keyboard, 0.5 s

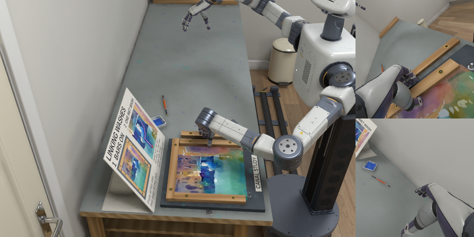R 87 794 1751, 0 100 0, -99 0 -10, 96, tips 15 -12 123, 21 106 124, 4 106 125, -13 107 122, -28 104 102. L 129 1074 1233, -1 100 1, -12 1 -99, 41, tips 15 -18 124, 22 -74 125, 4 -74 125, -12 -74 121, -28 -76 109. Base. Camera 1934, -1 61 79, 100 1 0

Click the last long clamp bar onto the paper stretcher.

L> d29 r41 w47 q2 x5
